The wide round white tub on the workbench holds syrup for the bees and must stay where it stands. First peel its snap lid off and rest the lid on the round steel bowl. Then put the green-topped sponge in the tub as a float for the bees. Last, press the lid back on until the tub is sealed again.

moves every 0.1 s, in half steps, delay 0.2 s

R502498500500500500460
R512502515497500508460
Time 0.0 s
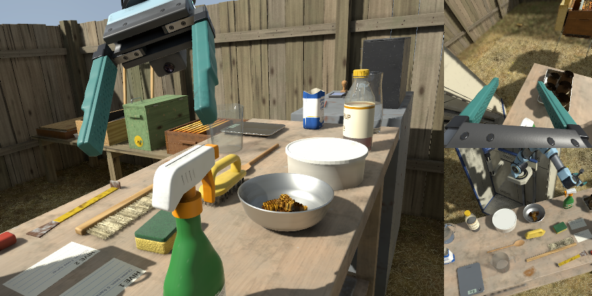C517 R486514306504559419404523512080e566449335

R530506537494502517460
R548508559491504525462
R557512570488504533500
R558514575490504535500
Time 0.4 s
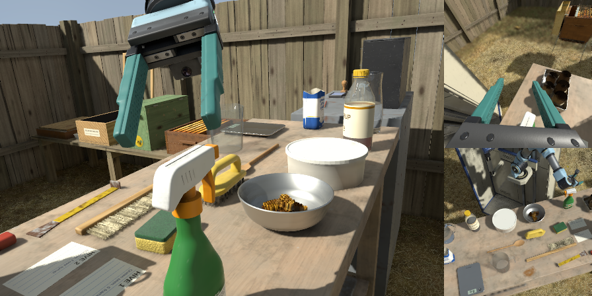C517 R492516313496555417402513513050e573446339

R558514575494504536500
R559514573496504536500
R557514572496506536500
R555514570498508536500
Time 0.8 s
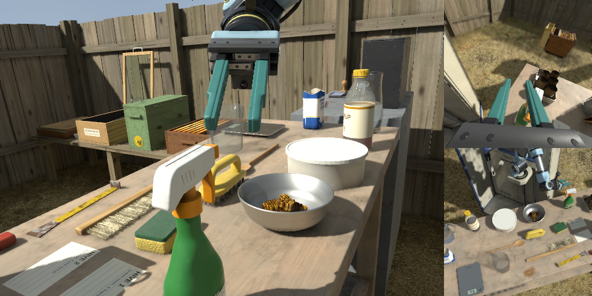C517 R505519329479547414402486517030e584442344

R555516570502510536500
R553518568504510537500
R551520566504510535500
R552522564507512533500
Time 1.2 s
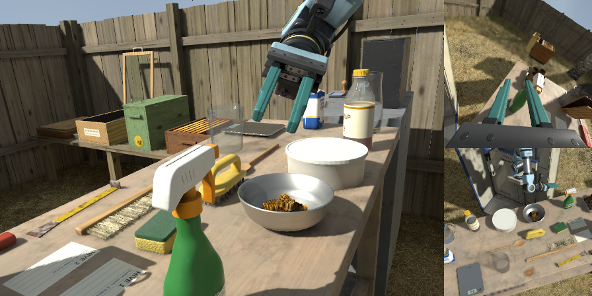C517 R517523345460538416412459524030e590441349

R552524564509514533500
R550524564511516531500
R548526561513516530500
R548528559513516530500e480512534
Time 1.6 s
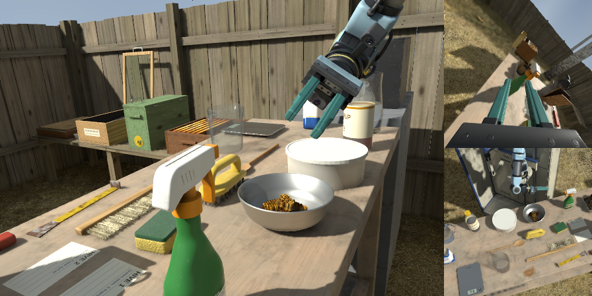C517 R528528359443530424428437530030e591441354

R546530557515518530500
R544532555517520528500
R546534555517520526500
R545534553518520524500
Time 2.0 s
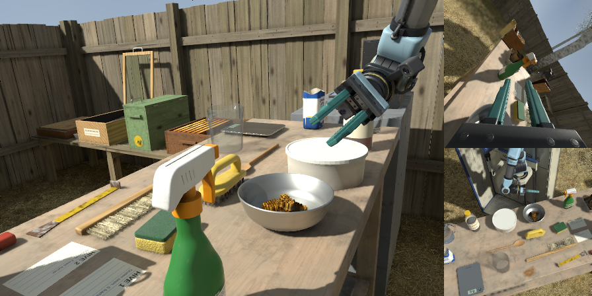C517 R539535371426523437449420531030e587445364

R545534553518522522500
R545534553520522522500
R545534553522522520500e510534579
R545532553522522518500e538530578
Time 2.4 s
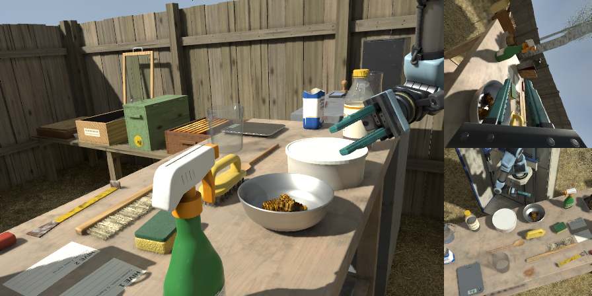C517 R549543383413516453469408526030e584452380

R545532551524522519500e554530578
R545532551524524517500e563532573
R545532551525524515500e561536569
R541540553523522514500e565546573
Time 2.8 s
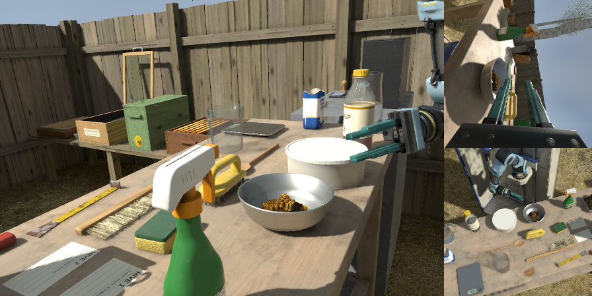C517 R558550395405510472486402513030e594459397

R530552556519518514500e572562580
R519556548511512511500e567566571
R506552535503506508500e548560557
R498534520502502504500e525540533
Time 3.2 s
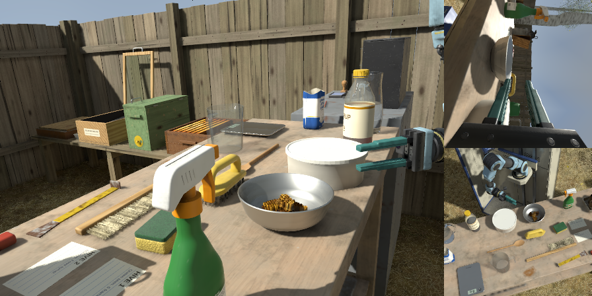C517 R565561407401502486498400500030e609472414

R497514506500500502500
hold
hold
R500498500
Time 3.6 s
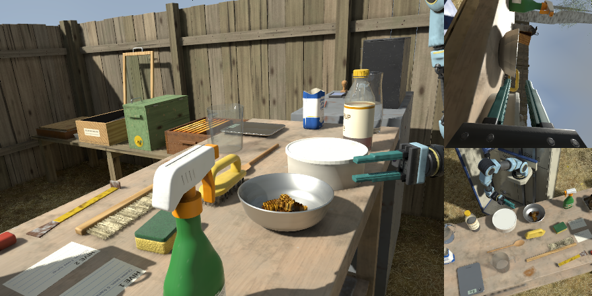C517 R565565409401500486500400500030e612478418

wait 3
R500496500
hold
hold
R500500502
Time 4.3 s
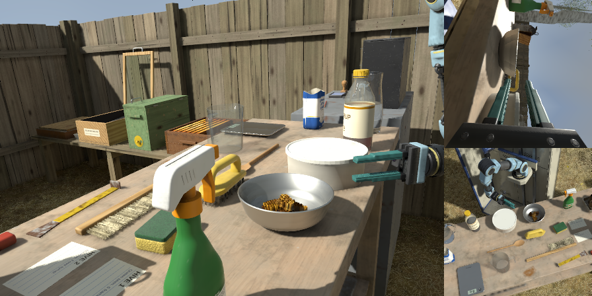C517 R565565409401500486500400500030e612477418

R491498513
R479496528
R477494532
R481496526
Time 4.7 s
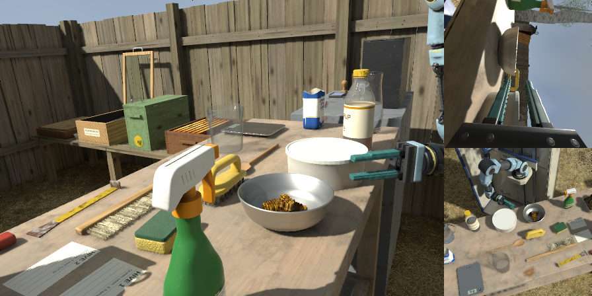C517 R562565413401500486500400500030e611477418

R488496521
R494498515
R499496508
R502490502
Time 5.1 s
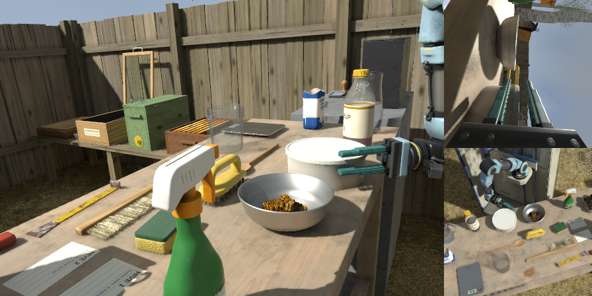C517 R559564418401500486500400500030e609476417

R502478500
R500468500496500500470
R500474500492500499500
R500488502488500499500
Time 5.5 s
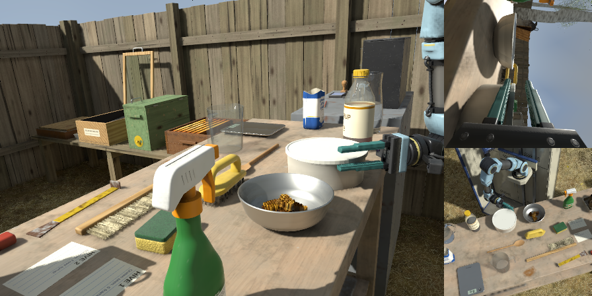C517 R559560418401500486500400502025e609473414

R500496502488500499500
R500498500490500499500
hold
hold
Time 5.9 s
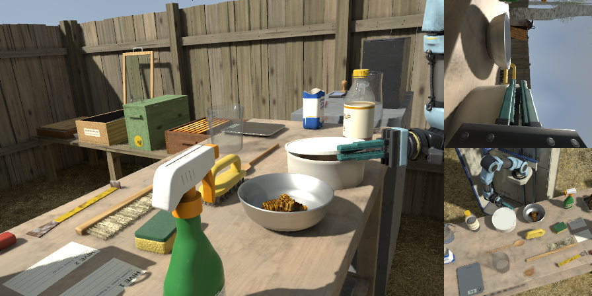C517 R559559418401500486499400510009e609471413

hold
hold
hold
R502500498
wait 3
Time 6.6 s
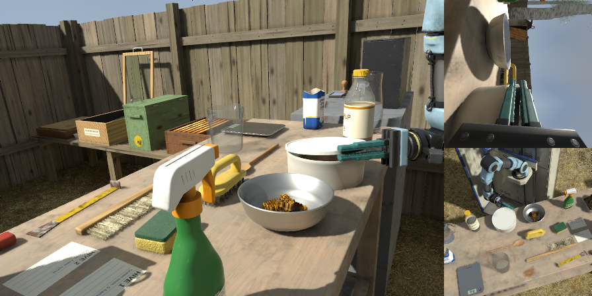C517 R560559418401500486499401510008e609472414

R502496502504500500500
R502494502510500501500
R502486500512500501500
R497480490512498503500
R485480454510488503500
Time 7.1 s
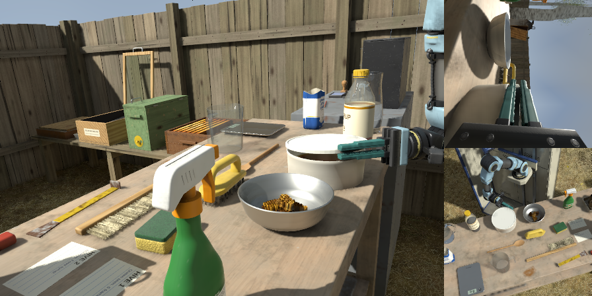C517 R560558418401500486499400504008e610470412

R469488418506476501500
R458496399504468500500
R455502395502466500500e451498491
R453506392500464500500e445504492
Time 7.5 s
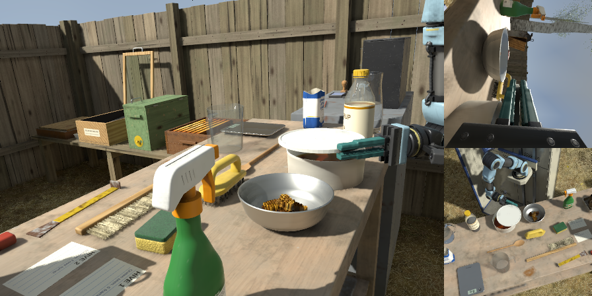C517 R554555403404500471500400499008e605467409

R453510392500464500500
R455512397500464500500
R458516403500466500500
R471532435500478500500
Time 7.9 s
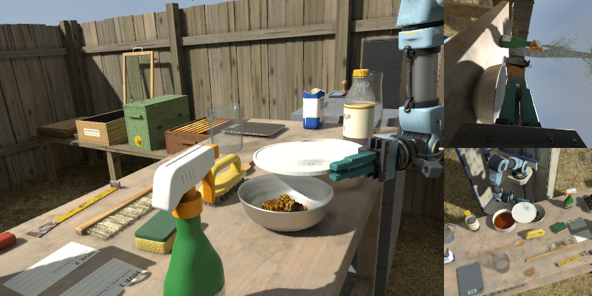C517 R543557380416499446501400499008e593468407

R487546468500490500500
R497538490
R498524498502498498518
R500510500
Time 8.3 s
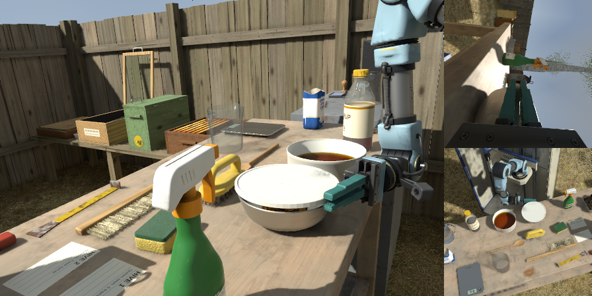C517 R539565370422499437501400500008e586476412

R502502500500500500500
hold
hold
hold
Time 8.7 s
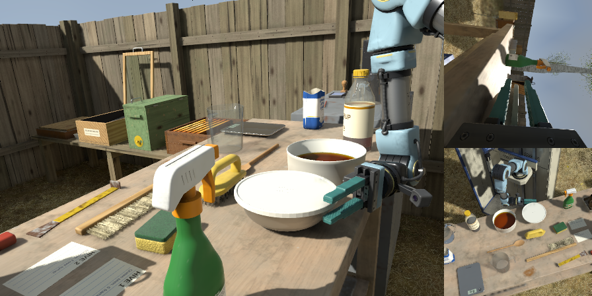C517 R539567370422500437501400499026e585478413

hold
R507496491
R514488481500500498540
R510458483503496492540
R501430490503492486540
R485438492496492477540
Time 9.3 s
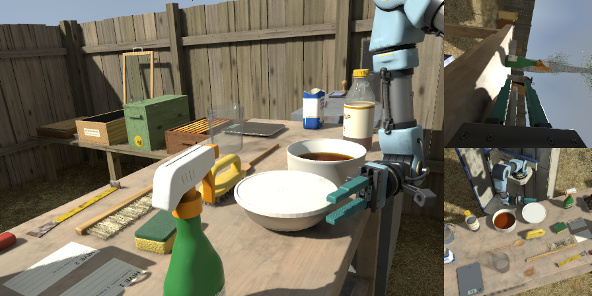C517 R541565368422501437499400499032e587472408

R468464495489492469534
R462478498487494466500
R462484498487496466500
R460484498486498464500
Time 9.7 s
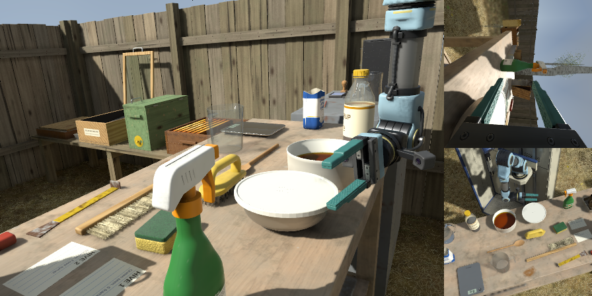C517 R536554367428513432480402502068e587457391

R460484500488500464500
R460486500490500465500
R458486502488500464500
R455488503488502464500
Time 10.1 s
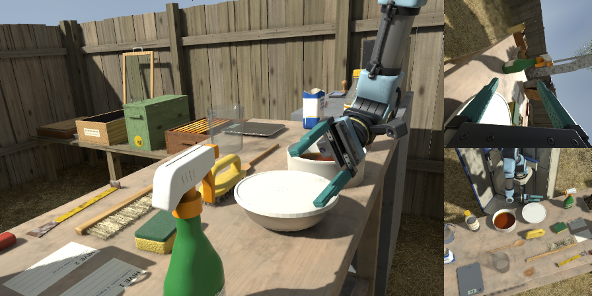C517 R528551367434525429455412510080e585451380

R451492505490502463500
R447496508490502463500
R442498512490504465500
R438502516492506465500
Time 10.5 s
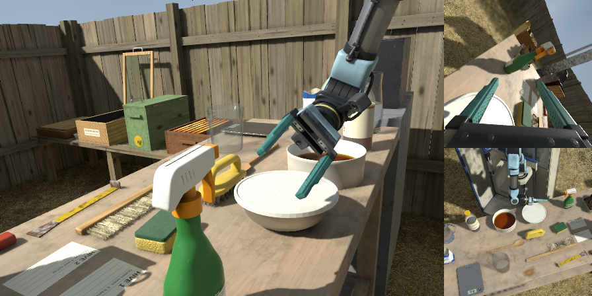C517 R517549368443537427432429517080e582450375

R436504519492506463500
R431508523492506463500
R427510524492506465500e443532504
R423514528492508465500
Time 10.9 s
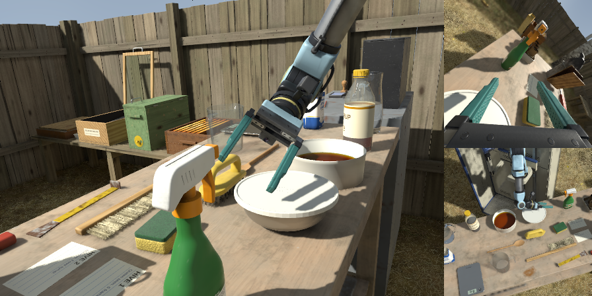C517 R503550372452547426416452524080e573454376

R418516530494508463500
R418516531496510463500
R418520530496510465500
R427534524497510470500
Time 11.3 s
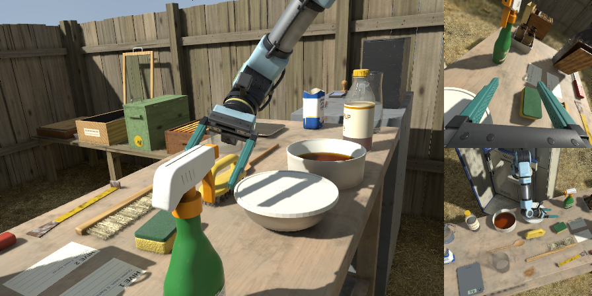C517 R485553378463555425407479530080e559464378

R440550518499510476500
R465554508499506486500
R488550497
R498530496
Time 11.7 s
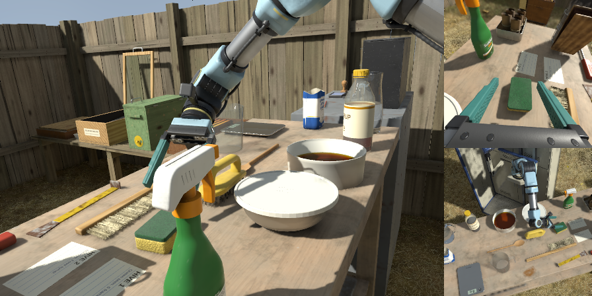C517 R470562383471561426407500537080e547478381

hold
hold
hold
hold
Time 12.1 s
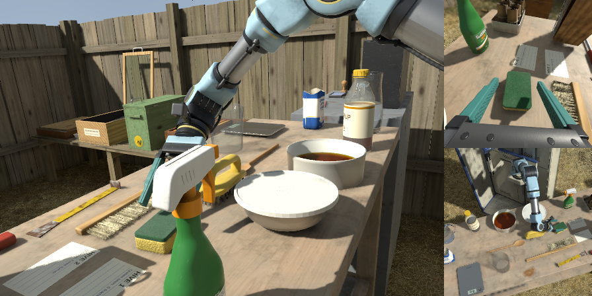C517 R470567383471561426407500537080e546479382

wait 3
R497520490
R492542477
R489548473
R490540479
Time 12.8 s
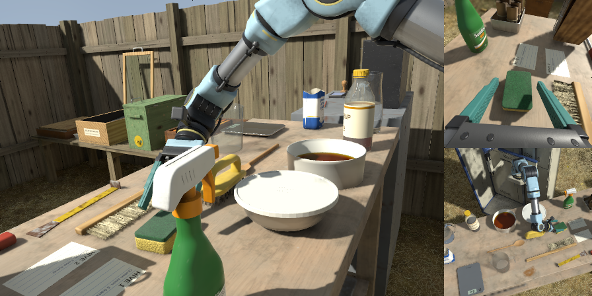C517 R469572380471561426407500537080e544481382

R495524487
hold
hold
R502498498500500500466
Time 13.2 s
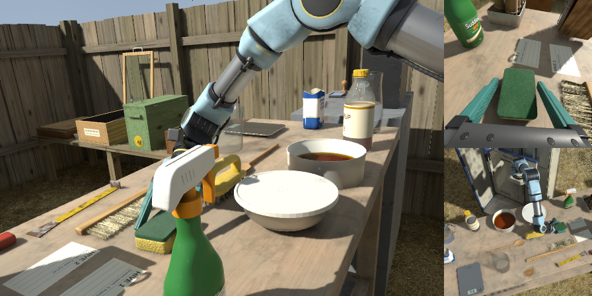C517 R467578378471561426407500537080e542484382

hold
hold
hold
hold
hold
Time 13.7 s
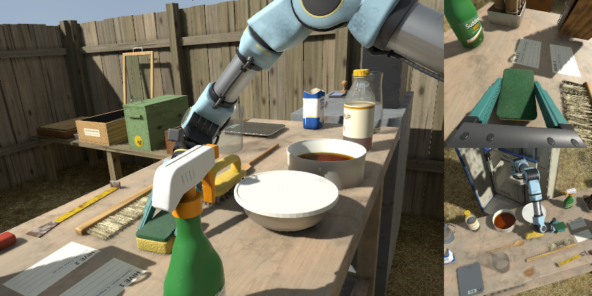C517 R467578377471561426407500537055e542484382

R500494500
R500472500
R500448500
R502442500e512472483
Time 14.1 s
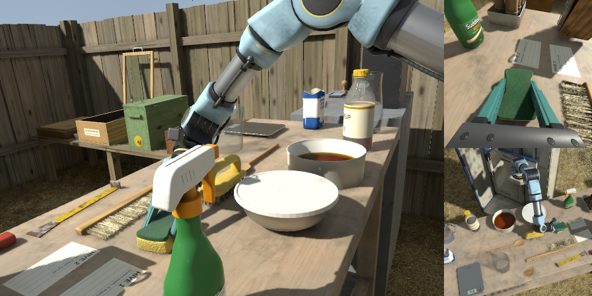C517 R467577377471561426407500537047e543483381

R502452500
R500472498
hold
hold
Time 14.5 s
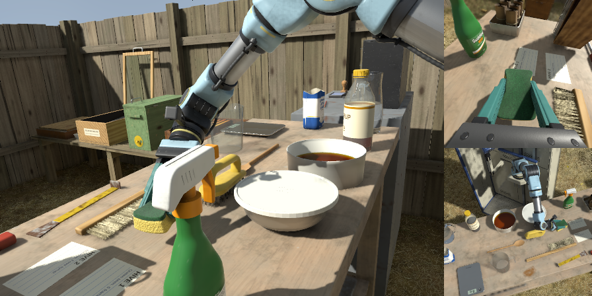C517 R467566377471561426407500537047e545478378

hold
R502466500
R508438505500502500500
R532440523500512500500
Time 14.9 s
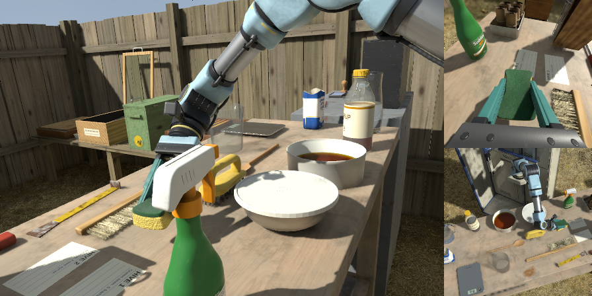C517 R467563377471561426407500537047e546477378

R558458542500522500500
R574474556500528500500
R580490559500530500500
R580496561500532498500
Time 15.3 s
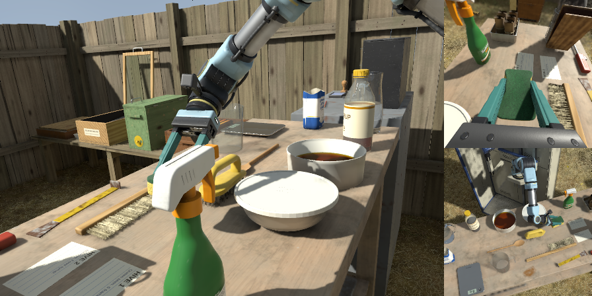C517 R478554386460561432414500550047e557466377

R582496561502532498500
R582496563502530498500
R582494563500530498500e544474499
R582496563500530498500e542476498
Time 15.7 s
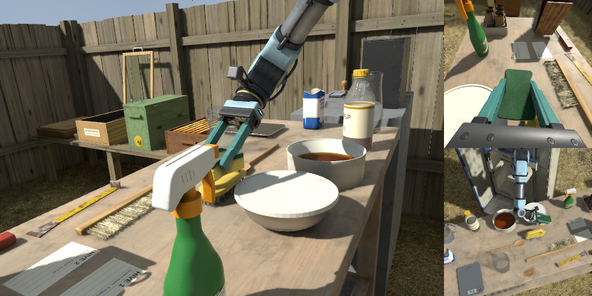C517 R496553399445562444428500570047e570457378

R584496563502530500500e544478501
R584496563502532500500
R582496563500532498500
R584496563500530498500
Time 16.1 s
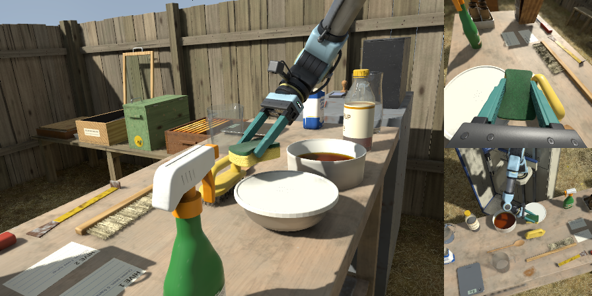C517 R514552413433562459447500585047e580452378

R584496565500530498500
R584496563500532498500
R584496563500532498500
R586496565500530498500
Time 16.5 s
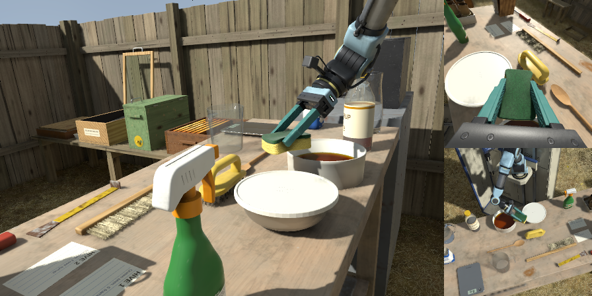C517 R533552428426563476469500595047e588450379

R582502563500530500500
R569530552500526500500
R551560536500518498500
R526570519500510498500
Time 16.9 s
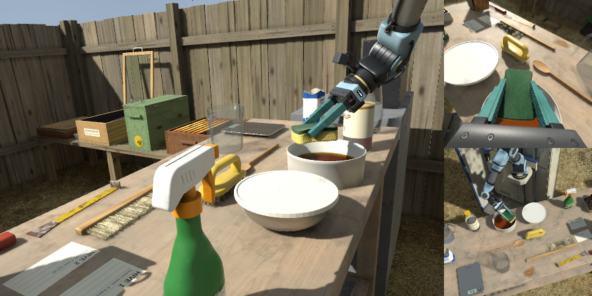C517 R550554441423563492491500600047e593450383

R508568505
R502556500
R500540500502500500529e483524526
R500520500
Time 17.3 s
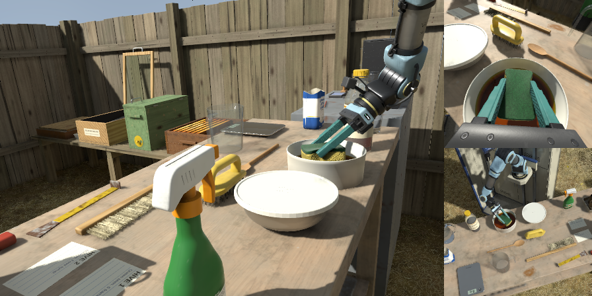C517 R553569443423564496495501600047e591457393

hold
hold
R500498498
hold
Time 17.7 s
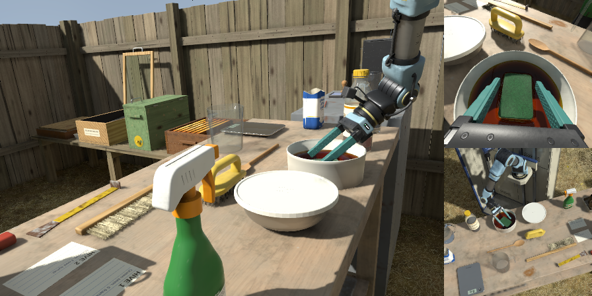C517 R553571443423563496495500600076e589459395

hold
hold
hold
hold
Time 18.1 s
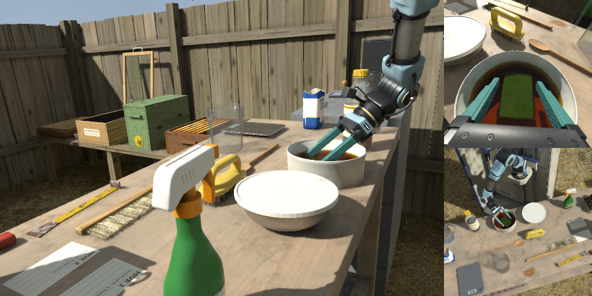C517 R553571443423564496495500600076e589459395

R508464499
R514434498502498502460
R512434483507488507460
R502454464515478512460
